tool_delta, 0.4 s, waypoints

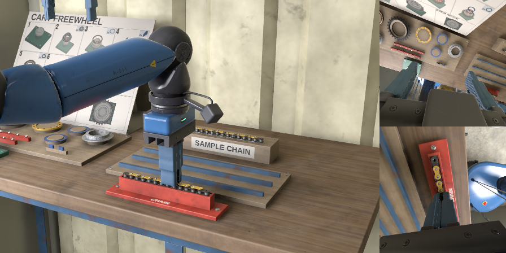R -32 368 840, 1 100 0, -46 1 -89, 6. L -266 127 1184, 0 100 0, 95 0 -30, 94. Base. Camera 420, 0 31 95, 100 0 0

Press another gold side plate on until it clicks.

R517500493499500500502 L501501500 B500500500
